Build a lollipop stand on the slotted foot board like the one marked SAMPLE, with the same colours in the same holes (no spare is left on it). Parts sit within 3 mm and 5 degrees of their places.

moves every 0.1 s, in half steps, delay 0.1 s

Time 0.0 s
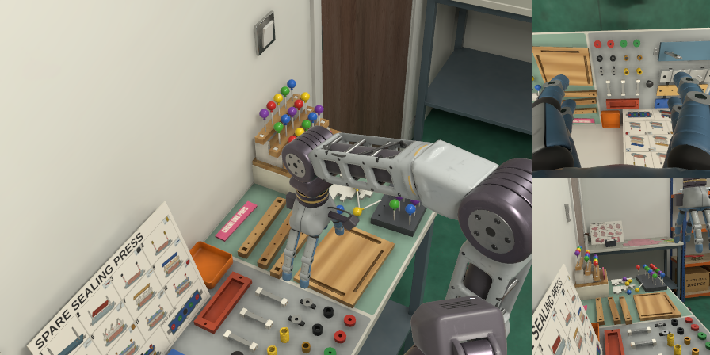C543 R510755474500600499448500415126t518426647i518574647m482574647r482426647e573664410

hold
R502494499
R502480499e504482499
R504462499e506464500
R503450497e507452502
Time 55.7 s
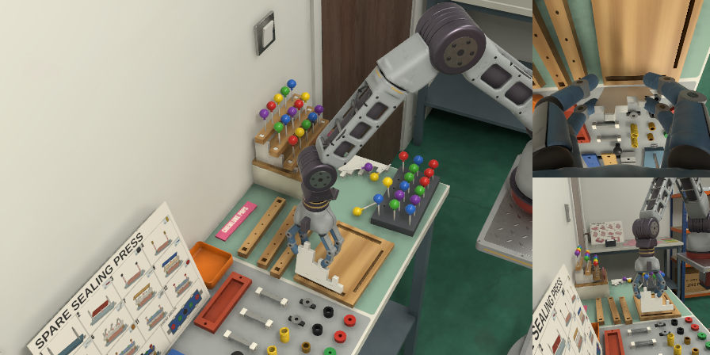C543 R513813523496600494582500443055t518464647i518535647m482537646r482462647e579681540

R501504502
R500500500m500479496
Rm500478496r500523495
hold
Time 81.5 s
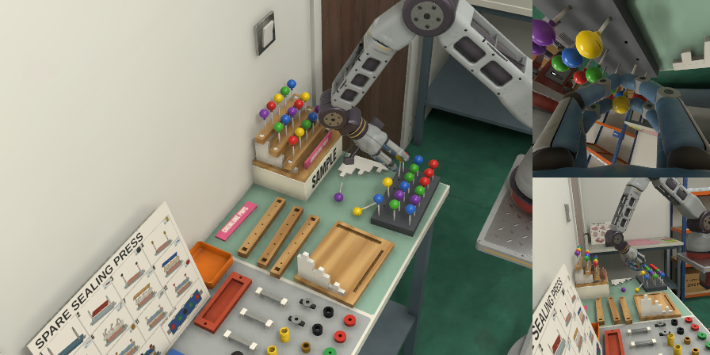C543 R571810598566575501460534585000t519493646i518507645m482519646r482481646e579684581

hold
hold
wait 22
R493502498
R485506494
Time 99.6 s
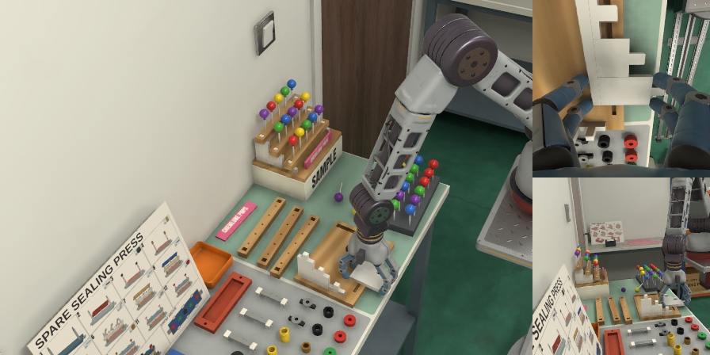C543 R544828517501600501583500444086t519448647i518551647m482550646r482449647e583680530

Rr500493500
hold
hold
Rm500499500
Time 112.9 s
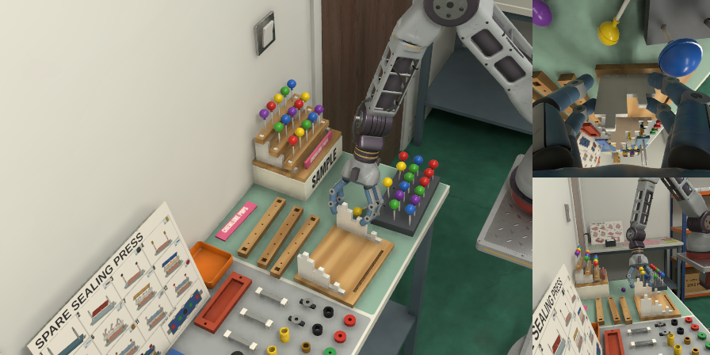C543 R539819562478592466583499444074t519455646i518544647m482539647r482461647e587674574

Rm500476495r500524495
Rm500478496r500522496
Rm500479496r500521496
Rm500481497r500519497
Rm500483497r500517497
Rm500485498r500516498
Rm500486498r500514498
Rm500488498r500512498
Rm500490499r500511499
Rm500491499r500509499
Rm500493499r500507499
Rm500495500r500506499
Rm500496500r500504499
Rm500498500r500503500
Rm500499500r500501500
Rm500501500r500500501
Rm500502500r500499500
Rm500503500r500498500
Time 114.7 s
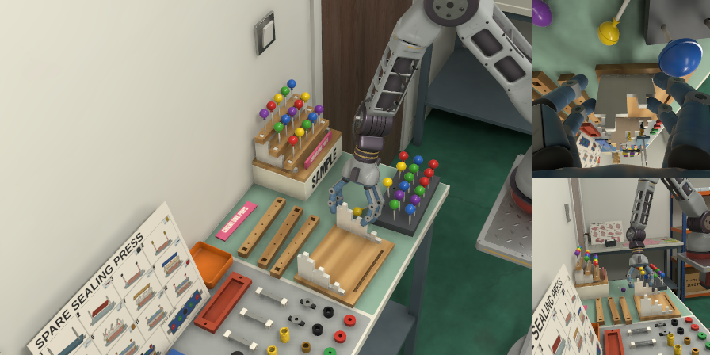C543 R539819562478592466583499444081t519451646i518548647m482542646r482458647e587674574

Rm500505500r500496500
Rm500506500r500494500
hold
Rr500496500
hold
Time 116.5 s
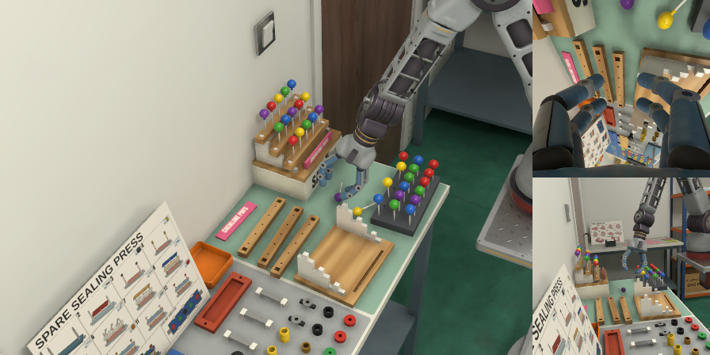C543 R528799566458590495580535451042t519470647i518528646m482528646r482471646e604661563

R477498500511500501500t500505499i500494499m500494499r500506499
R475498502510500503500t500514496i500481495m500482495r500519495
R475498500510500503500t500501500i500499500m500499500r500501500
R473498503510500503500t500498501
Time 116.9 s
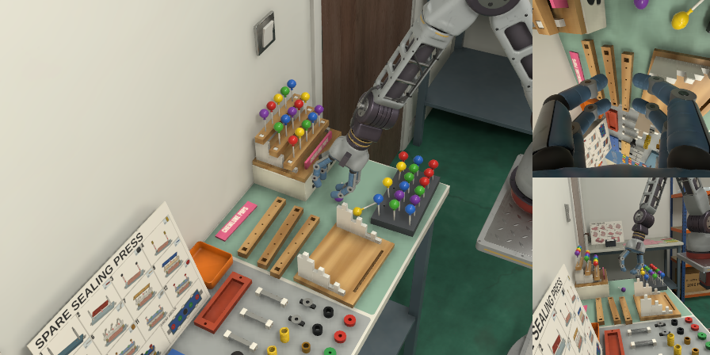C543 R524799567456590501580539454022t519479645i518517644m482518644r482482644e602662561

R473498503511500502500
R473498503512500498500
R471498502513502495500e483510487
R466498501513502494500
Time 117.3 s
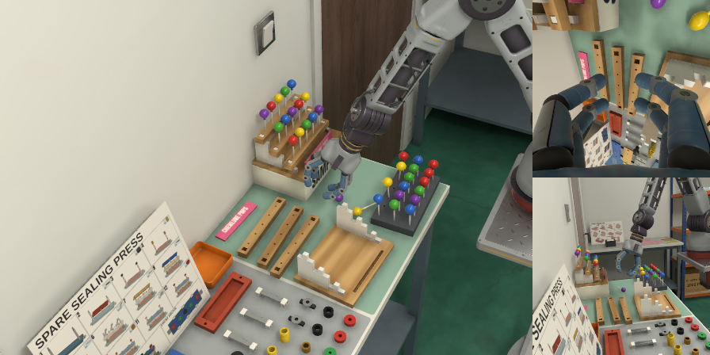C543 R518798567455589508579544457035t519474646i518525646m482525646r482474646e598663559

R465500502512502492500
R470484491513502494500
R463498498513502494500
R446502508514504493500
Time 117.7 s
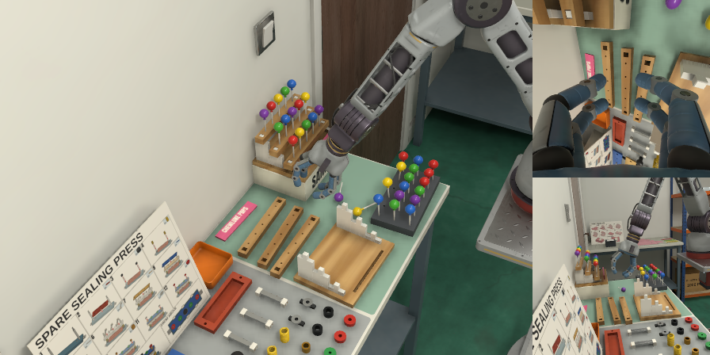C543 R512799568459590516580544460035t519474646i518525646m482526646r482474646e594667557

R417498510516508486500
R396510512511512475500
R398522510500512468500
R413546511485510463500
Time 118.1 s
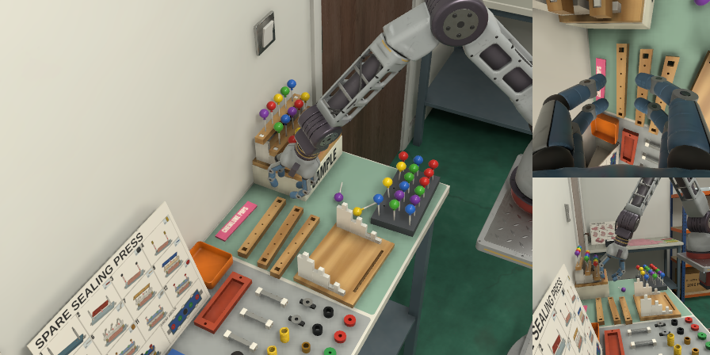C543 R494801570475594524584534457035t519474646i518525646m482526646r482474646e580678555

R434572510469506458500
R454586507462502464500
R472582505466500476500
R486564503479500488500
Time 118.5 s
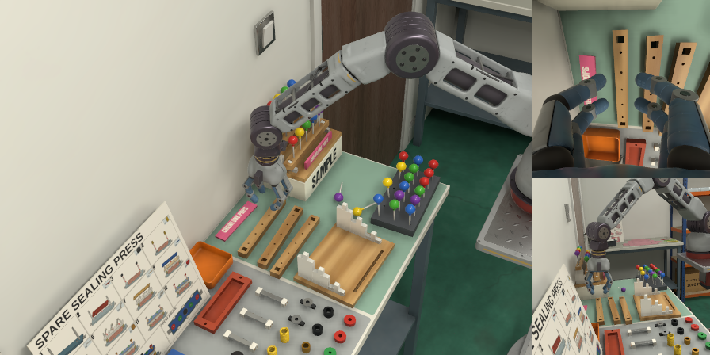C543 R484816571499600504587503451035t519474646i518526646m482526646r482474646e563700563

R493554504490500495500
R498536501
R500518500
hold
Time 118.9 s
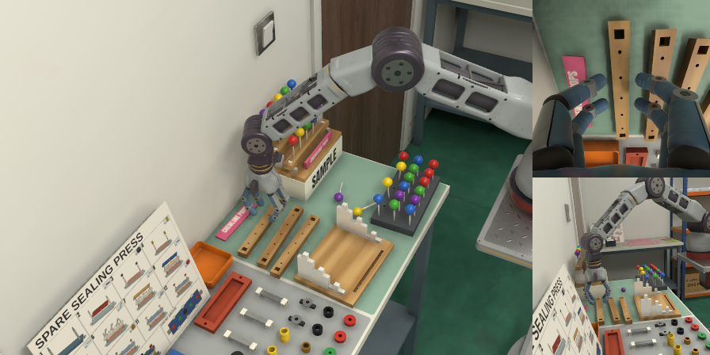C543 R484824571502600499587498451035t519474646i518526646m482526646r482474646e560707564

hold
hold
R499516498
R499532498501500502500
R499542498
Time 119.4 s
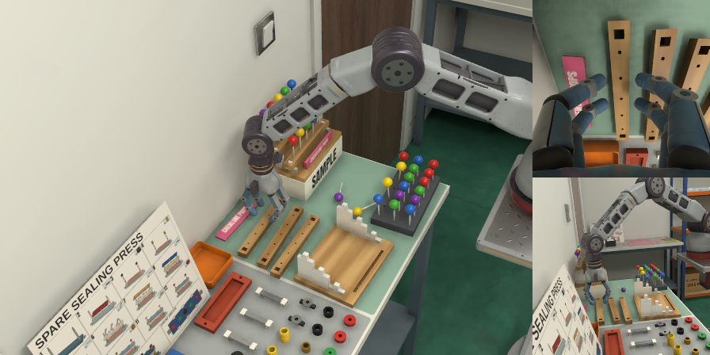C543 R483827571501600500587499451035t519474646i518526646m482526646r482474646e559708564

R499534498
R497522499
hold
hold
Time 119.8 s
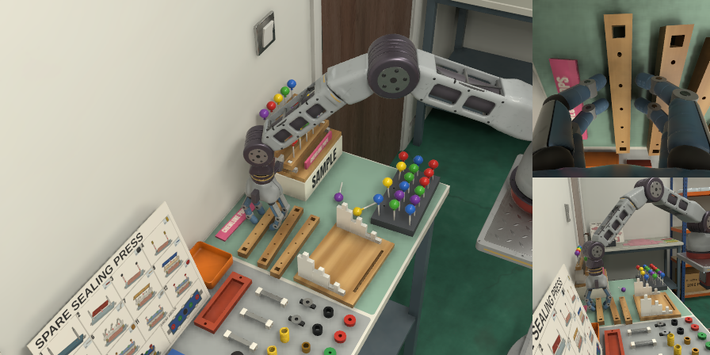C543 R483831571501600500587499451035t519474646i518526646m482526646r482474646e558711564

Rt500501500i500499500m500499500r500501500
Rt500505500i500495500m500496500r500505500
Rt500508500m500492500r500508500
Rt500504500i500495500m500496500r500505500
Rt500504500i500495500m500496500r500505500
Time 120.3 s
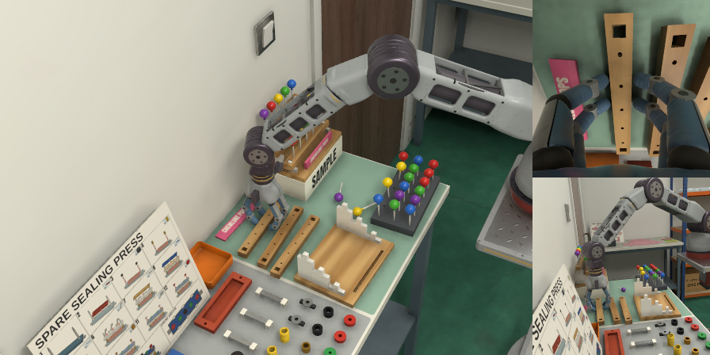C543 R483831571501600500587499451026t519480646i518522646m482521646r482479647e558711564

Rt500499500i500495500m500501500r500504500
Rt500503499i500496499m500496499r500504499
Rt500509497i500488496m500487496r500512496
Rt500515495i500480492m500479492r500520492
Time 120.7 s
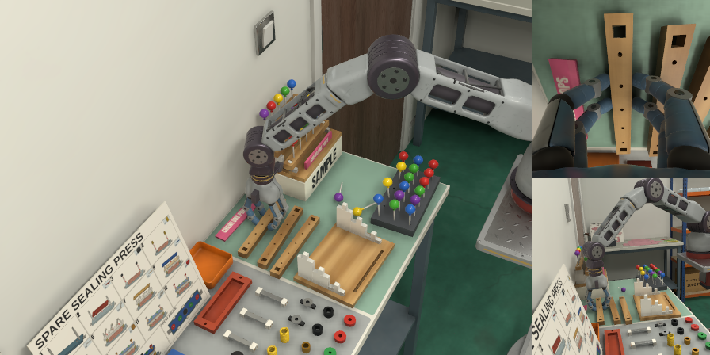C543 R483831571501600500587499451023t519480646i518519647m482520646r482481647e558711564

Rt500516493i500478490m500478490r500522490
Rt500515494m500478491
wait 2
R502474499
R509448495
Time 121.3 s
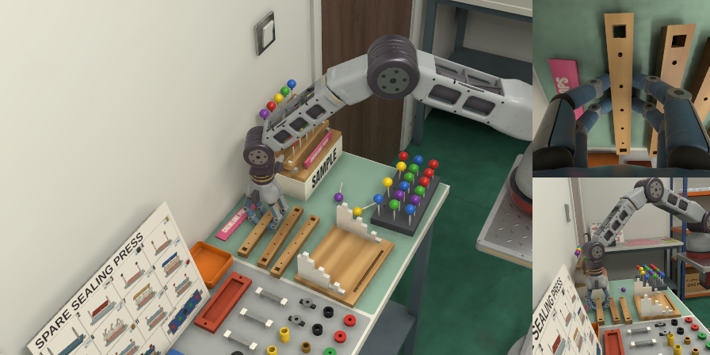C543 R483831571501600500587499451020t519482646i518518646m482518646r482482646e558710564

R533432480500502500500
R561438462501504497500
R581440451501506496500
R588442449499506496500
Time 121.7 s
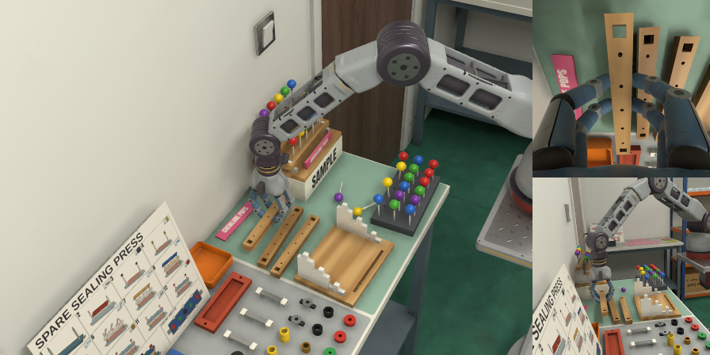C543 R492819566501600500586499449020t519482646i518518646m482518646r482482646e566695561

R591444450499506498500
R593444449500506500500
R590446448
R586448449500504500500
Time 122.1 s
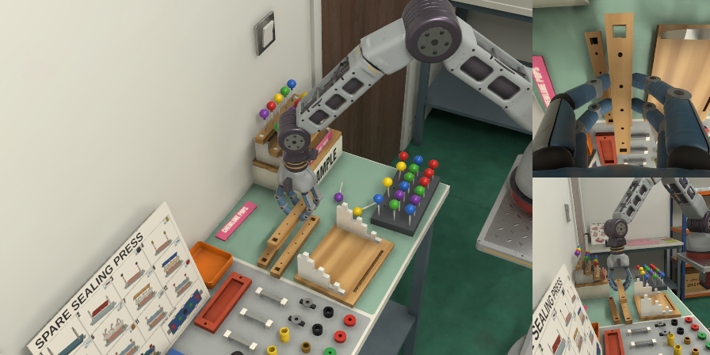C543 R510808556501600500584499446020t519482646i518518646m482518646r482482646e580679555

R575458455
R562472464500502500500
R536498477
R518520490
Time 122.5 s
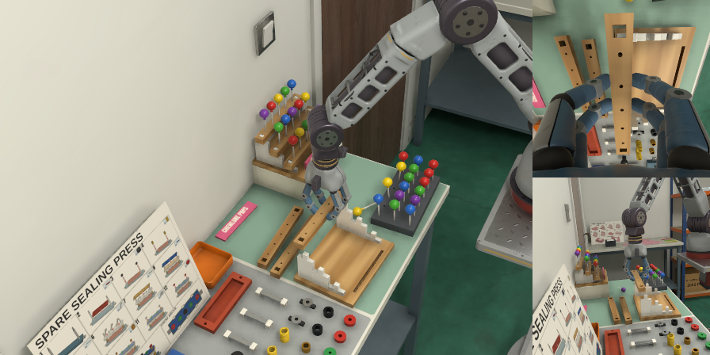C543 R524800547501600501583500444020t519482646i518518646m482518646r482482646e590670551

R503522497498500501500
R500510500
hold
hold
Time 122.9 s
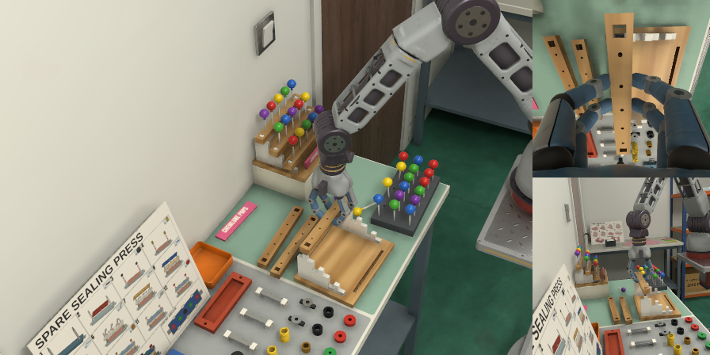C543 R525804547500600500583500444020t519482646i518518646m482518646r482482646e589671551

hold
R500508500500502500500
R501514497
R501512497499502498500
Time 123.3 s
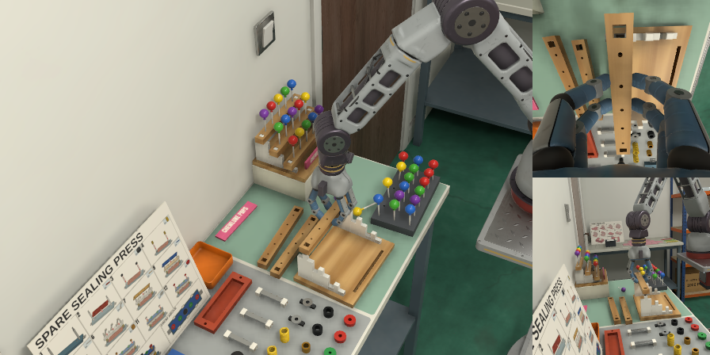C543 R525805547500600500583500444020t519482646i518518646m482518646r482482646e588672551

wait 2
R500500500t500511496i500484494m500484494r500516494
Rt500504498i500494498m500494498r500506498
Rt500499500i500501500m500501500r500499500
hold
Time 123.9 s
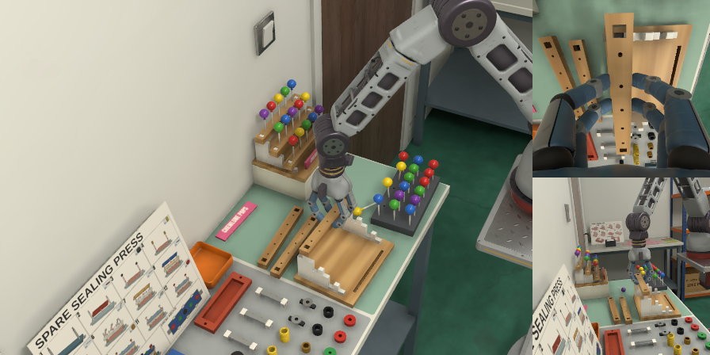C543 R525806546501600500582499443023t519481646i518519646m482520646r482481646e587672551

Rt500499500
Ri500501500m500501500r500499500
Rt500497500i500502500m500502500r500497500
Rt500494500i500506500m500506500r500494500
Rt500495500i500505500m500505500
Rm500503500
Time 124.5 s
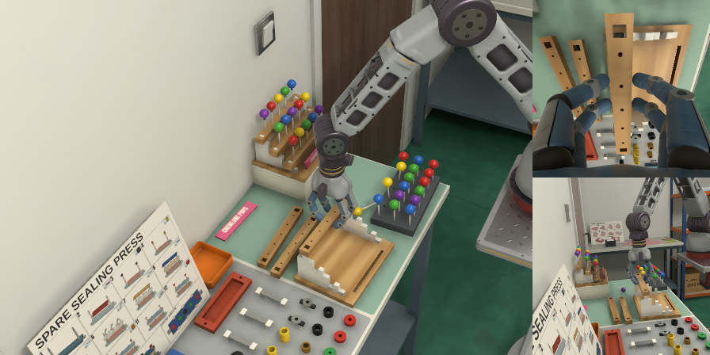C543 R525806546501600500582499443032t519476646i518524646m482524646r482477646e587672551

hold
hold
R500486500
R500472500
R500466500
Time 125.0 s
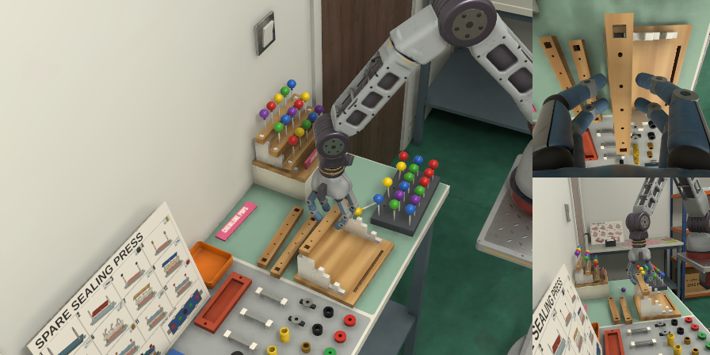C543 R525804546501600500582499443036t519474646i518526647m482526646r482474646e589671551

R500474500
R498484501
hold
hold
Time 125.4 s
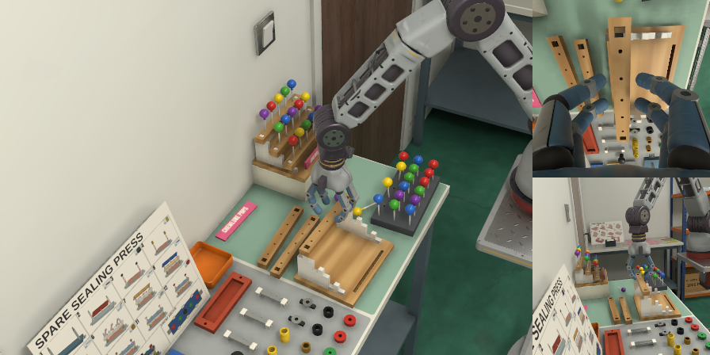C543 R525799547501600500582499443036t519474646i518526647m482526646r482474646e591669551

hold
Rt500499500m500501500
Rt500493502i500507502m500507502r500493502
Rt500481504i500522504m500523504r500478504
Rt500463502i500536502m500538502r500464502
Rt500461499i500536499m500539499r500463499
